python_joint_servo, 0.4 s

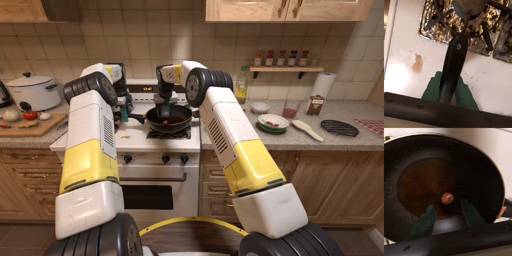R joints -24 59 4 46 -14 58 6, 805 162 96, 32 14 -94, -40 92 0, 52. L joints 18 56 12 40 -20 73 -96, 799 374 84, 15 5 -99, 99 5 16, 29. Camera -43 3 516, 86 1 -51, 1 -100 0
right.servo_j([-0.417, 1.035, 0.064, 0.806, -0.240, 1.012, 0.103])
right.gripper.move(0.052)
left.servo_j([0.322, 0.977, 0.201, 0.705, -0.352, 1.274, -1.684])
left.gripper.move(0.029)

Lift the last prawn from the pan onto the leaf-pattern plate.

right.servo_j([-0.417, 1.041, 0.064, 0.802, -0.240, 1.010, 0.102])
left.servo_j([0.322, 0.978, 0.201, 0.703, -0.352, 1.276, -1.684])
left.gripper.move(0.025)
